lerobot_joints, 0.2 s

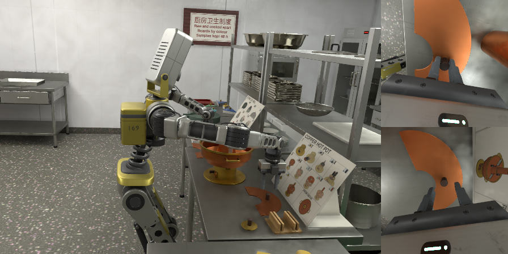R joints 91 39 -106 78 -86 75 -46, 524 -239 69, 0 0 -100, 100 -10 0, 48. L joints 100 72 -120 112 -95 70 126, 376 342 52, 0 0 -100, 100 -8 0, 21. Torso joints 401. Base. Camera -99 -1443 690, 20 94 -27, 98 -19 5
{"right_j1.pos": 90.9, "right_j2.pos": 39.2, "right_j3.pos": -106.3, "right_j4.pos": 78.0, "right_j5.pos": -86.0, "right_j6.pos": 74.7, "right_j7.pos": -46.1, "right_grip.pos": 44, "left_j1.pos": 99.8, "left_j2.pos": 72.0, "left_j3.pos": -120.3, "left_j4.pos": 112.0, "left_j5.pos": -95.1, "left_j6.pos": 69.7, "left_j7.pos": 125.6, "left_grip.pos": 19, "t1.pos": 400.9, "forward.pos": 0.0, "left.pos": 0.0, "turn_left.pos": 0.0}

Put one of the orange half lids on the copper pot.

{"right_j1.pos": 91.1, "right_j2.pos": 39.3, "right_j3.pos": -106.2, "right_j4.pos": 78.1, "right_j5.pos": -85.9, "right_j6.pos": 75.0, "right_j7.pos": -46.1, "right_grip.pos": 44, "left_j1.pos": 110.0, "left_j2.pos": 73.8, "left_j3.pos": -119.8, "left_j4.pos": 114.8, "left_j5.pos": -89.2, "left_j6.pos": 78.4, "left_j7.pos": 124.0, "left_grip.pos": 0, "t1.pos": 398.6, "forward.pos": 0.0, "left.pos": 0.0, "turn_left.pos": 0.0}
